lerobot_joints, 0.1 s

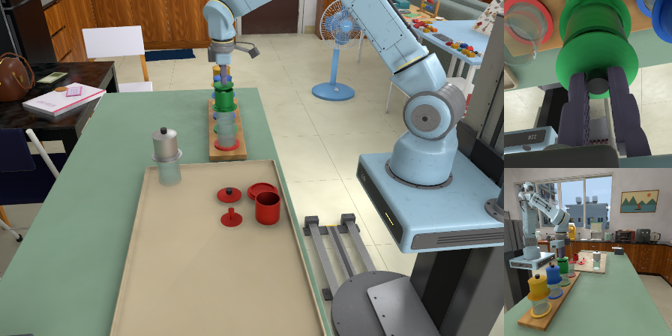R joints 46 39 20 81 -35 72 -42, 546 -323 1009, 1 -1 -100, -1 -100 1, 14. Torso joints 519. Base. Camera 587 825 1428, -9 -84 -54, -99 11 0
{"j1.pos": 45.6, "j2.pos": 39.4, "j3.pos": 20.3, "j4.pos": 81.2, "j5.pos": -34.8, "j6.pos": 72.4, "j7.pos": -42.1, "grip.pos": 20, "t1.pos": 518.6, "forward.pos": 0.0, "left.pos": 0.0, "turn_left.pos": 0.0}

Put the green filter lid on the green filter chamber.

{"j1.pos": 45.6, "j2.pos": 39.5, "j3.pos": 20.2, "j4.pos": 81.3, "j5.pos": -34.8, "j6.pos": 72.1, "j7.pos": -41.9, "grip.pos": 1, "t1.pos": 518.5, "forward.pos": 0.0, "left.pos": 0.0, "turn_left.pos": 0.0}
